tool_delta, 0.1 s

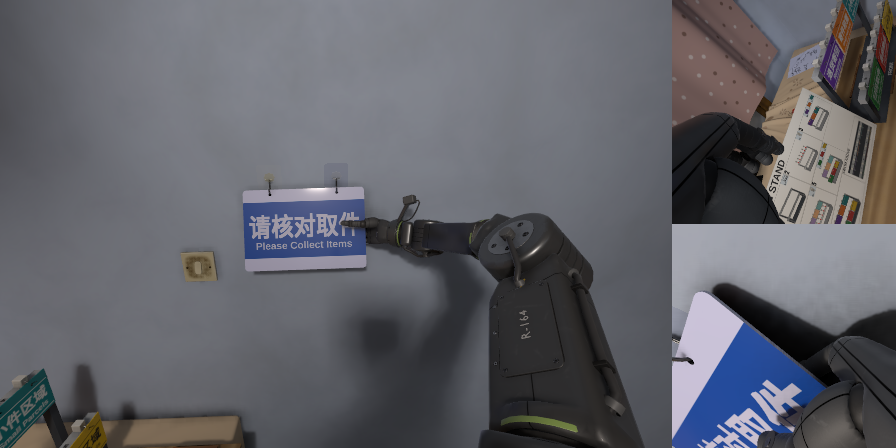R 17 233 717, -99 -11 -4, -7 27 96, 14, tips 13 26 104, 17 53 105, 3 53 105, -11 52 102, -23 54 92. L -437 292 -255, 0 100 -1, 77 0 -64, 81, tips 13 10 103, 18 -89 104, 3 -90 105, -11 -90 102, -24 -88 86. Base. Head -50 18. Camera 873, -1 31 95, 100 2 0

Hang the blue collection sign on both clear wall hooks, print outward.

R500500497497500499501t500500500i500500500m500500500r500500500l500501500 L500500500 B500500500 E501501
